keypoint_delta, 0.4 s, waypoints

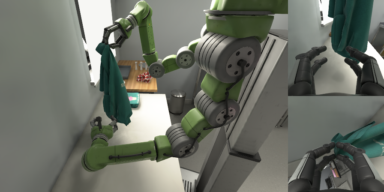R -178 143 701, -69 52 -51, 42 86 30, 0, tips 19 -8 144, 18 7 144, -18 7 144, -18 -8 145. L -192 486 534, -13 22 97, 99 0 13, 49, tips 18 33 147, 18 -32 147, -18 -32 147, -18 32 147. Base. Camera 711, 0 53 85, 100 -1 0

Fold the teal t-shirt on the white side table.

R500500500t500524485i500465475m500466476r500536476 L500500500t500500500i500500500m500500500r500500500 B500500500
